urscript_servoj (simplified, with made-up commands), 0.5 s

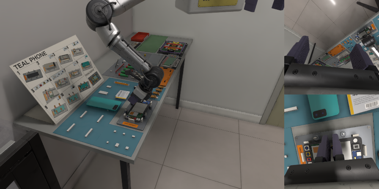R joints 47 67 -102 109 51 -86 2, 253 -460 863, -32 -48 -82, -83 56 -1, 9. L joints 99 8 -82 96 100 -99 90, 444 -66 1290, 0 0 -100, 0 -100 0, 94. Torso joints 491. Base. Camera 1007 -599 1413, -80 20 -56, 24 97 0
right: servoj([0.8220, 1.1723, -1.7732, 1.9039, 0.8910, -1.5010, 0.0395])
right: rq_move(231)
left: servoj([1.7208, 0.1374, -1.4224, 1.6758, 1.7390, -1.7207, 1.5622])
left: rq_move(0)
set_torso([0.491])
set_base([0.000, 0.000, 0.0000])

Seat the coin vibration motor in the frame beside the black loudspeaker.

right: servoj([0.7335, 1.1681, -1.8015, 2.0019, 0.8117, -1.4977, 0.1790])
right: rq_move(236)
set_base([0.000, 0.000, -0.0001])
